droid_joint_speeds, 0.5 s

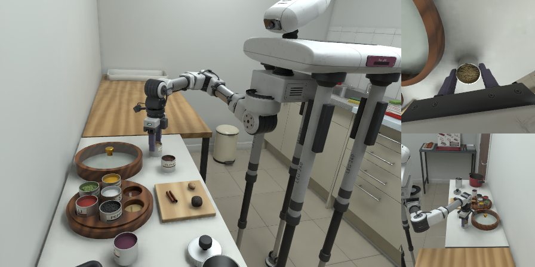R joints 82 102 -81 123 -75 91 -103, 614 -128 40, 0 0 -100, -58 -82 0, 51. Torso joints 566. Base. Camera 827 805 485, -37 -85 -38, -93 37 7

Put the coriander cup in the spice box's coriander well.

[-0.23, 0.18, 0.21, -0.16, 0.26, 0.13, 0.14, 0.59, 0.000, 0.000, 0.000, 0.000]
